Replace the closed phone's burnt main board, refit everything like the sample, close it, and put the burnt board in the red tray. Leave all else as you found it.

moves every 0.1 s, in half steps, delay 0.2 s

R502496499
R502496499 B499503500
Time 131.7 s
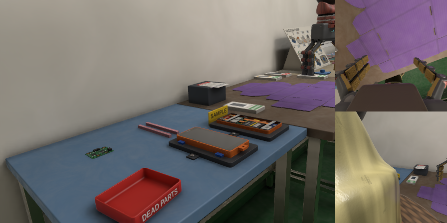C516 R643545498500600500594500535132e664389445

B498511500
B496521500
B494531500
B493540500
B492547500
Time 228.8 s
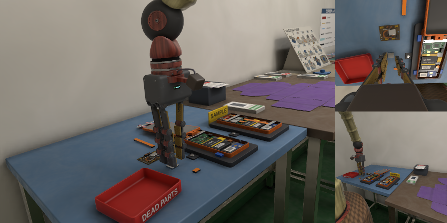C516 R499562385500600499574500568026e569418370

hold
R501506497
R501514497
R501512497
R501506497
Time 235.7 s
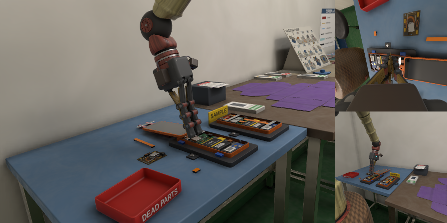C516 R511557407525592471438538568000e565427391

R519508512
R512506509
R505504502
R504504499
Re489500504
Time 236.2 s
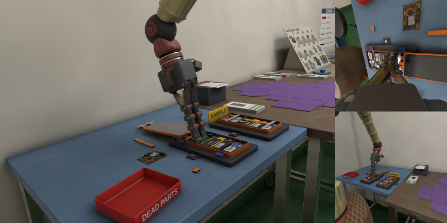C516 R514560410526592472438538568000e566428392

R504500499
hold
hold
R504502499
R503506497
R503508497
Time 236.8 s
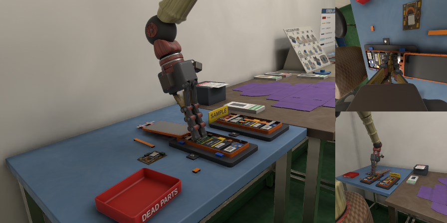C516 R514560410526593472438538568000e565427393

R505510496
hold
R505508496
R503502497
R504498499
R504496499
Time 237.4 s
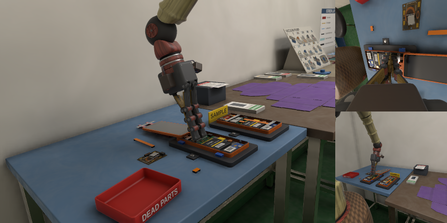C516 R514561410525593472438538569000e565428393

hold
hold
R501480497
R496464495503504501530
R478464491512522504500
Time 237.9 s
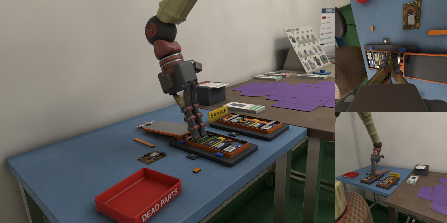C516 R514560410526592472438538568000e566427392

R460480483519542506500
R443490478524556508500
R436494476526564508500
R434494475529566509500
R434496477529564509500
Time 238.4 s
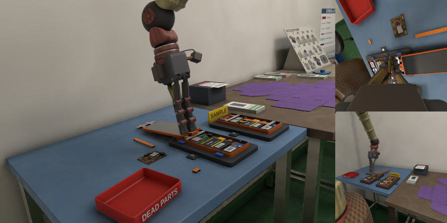C516 R504555406513597480464523590003e568422385

R441502479525558510500
R451512482520550510500
R473524489513530506500
R492532496
R504522499
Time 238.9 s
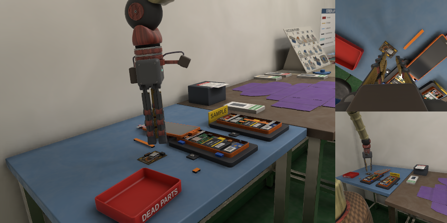C516 R488557401501600499514500599030e564423377

hold
R504494499
hold
R502498499
R504506499500492500500
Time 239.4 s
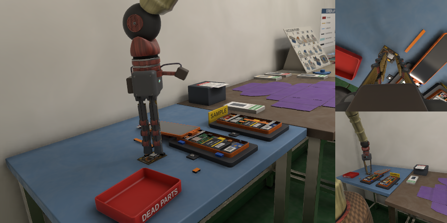C516 R487561401500600500516500599030e563424377

R508512497500486500500
R507510495500490500500
R503506497500496500500
R502506499500498500500
R502506499
